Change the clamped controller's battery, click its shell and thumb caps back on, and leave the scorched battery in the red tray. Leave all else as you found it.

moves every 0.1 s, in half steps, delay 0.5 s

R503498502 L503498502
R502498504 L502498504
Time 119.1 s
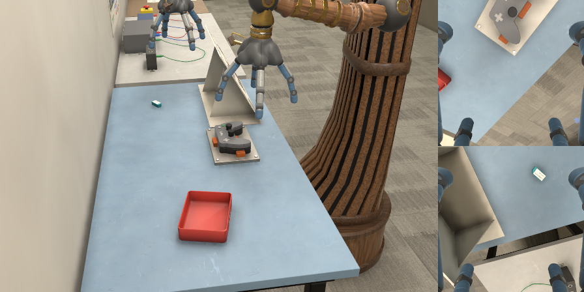C529 R458620671500600498444501583195t500390679i609500679m500609679r391500679e537564740 L526629553496600500500500600195t500610679i610500679m500390679r390500679e627577585

hold
R502498504 B500501500
R504498505 L504498505
R504498505 L502498507 B500502500
R502498507 L504498508 B500503500
R501498508 L504498508 B501503500
R504498508 L502498507 B501503500
R503498510 L503498510 B500504500
R503498512 L505498511 B500504500
R505498511 L505498511 B500504500
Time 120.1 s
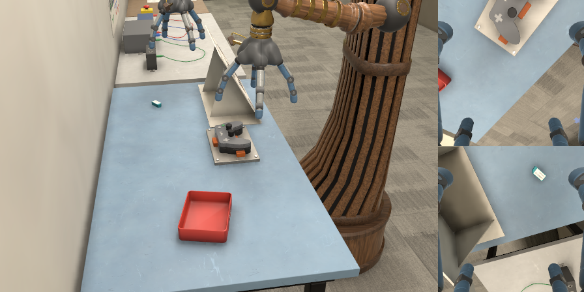C529 R458620671500600498444501583195t500390679i609500679m500609679r391500679e538564740 L526629553496600500500500600195t500610679i610500679m500390679r390500679e627577585

R505498511 L503498512 B501505500
R505498514 L502498514 B501506500
R504500515 L502498514 B501506500
R502500514 L504498515 B500506500
R503498517 L505496516 B500507500
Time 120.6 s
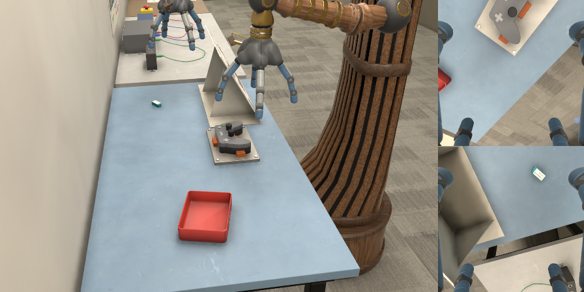C529 R458619671500600498444501583195t500390679i609500679m500609679r391500679e538565739 L526629553496600500500500600195t500610679i610500679m500390679r390500679e627578585

R504496518 L505498516 B501507500
R504498518 L505498516 B501507500
R503498517 L503498517 B501508500
R504498518 L503498520 B501509500
R503498520 L503498520 B501509500
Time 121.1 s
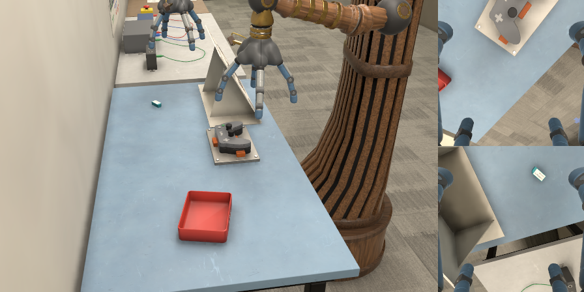C529 R458620671500600498444502583195t500390679i609500679m500609679r391500679e539566738 L526629553496600500500500600195t500610679i610500679m500390679r390500679e627578583

R505500521 L503498520 B501509500
R506498522 L505498521 B501509500
R506498522 L505498524 B501510500
R504498522 L505498524 B501510500
R504498522 L505500524 B501510500
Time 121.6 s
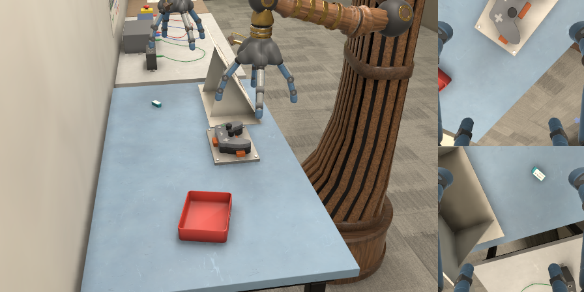C529 R458619671500600498444502583195t500390679i609500679m500609679r391500679e540568736 L526629553496600500500500600195t500610679i610500679m500390679r390500679e627579581

R505500524 L505498524 B501511500
R504500525 L505498524 B501512500
R504498525 L505498524 B501512500
R506496526 L506498526 B501512500
R506498526 L506498526 B501512500
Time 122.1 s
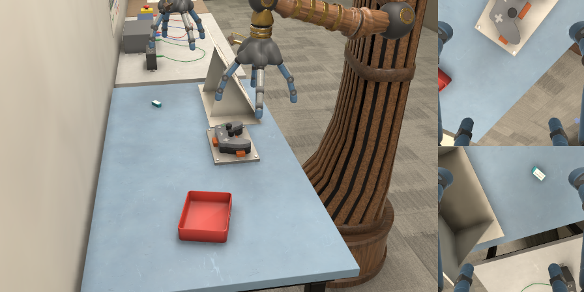C529 R458619671500600498444501583195t500390679i609500679m500609679r391500679e541570733 L526629553496600500500500600195t500610679i610500679m500390679r390500679e628580578

R504500528 L504498528 B501512500
R503500530 L504498528e502500501 B502513500
R506498529 L506498529 B502513500
R506498526 L504498528 B501513500
R504498528 L504498528 B501514500
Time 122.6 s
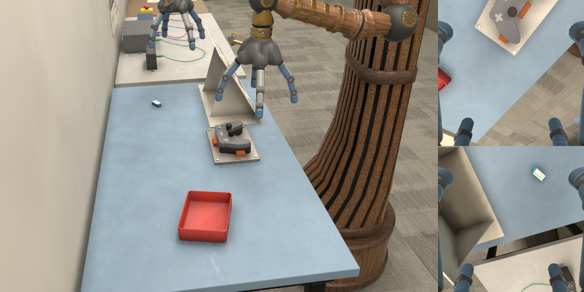C529 R458619671500600498444502583195t500390679i609500679m500609679r391500679e543572730 L526629553496600500500500600195t500610679i610500679m500390679r390500679e629581575

R506498532 L506498532 B502515499
R506500532 L506498532 B502514500
R505500531e503502517 L505498531 B501514500
R505498531 L504498532 B501515500
R505498534 L505498534 B501515500
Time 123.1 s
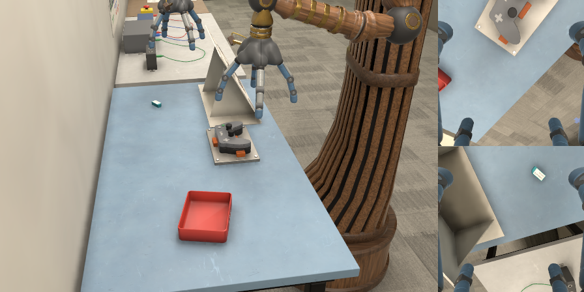C529 R458619671500600498444502583195t500390679i609500679m500609679r391500679e545574726 L526629553496600500500500600195t500610679i610500679m500390679r390500679e630581569

R507498532 L505498531 B502515500
R506498532 L505498531 B502516500
R504500532 L505500534e500500500 B502516500
R504500532 L505500534e501500498 B501516500
R507498535 L505498534 B501516500
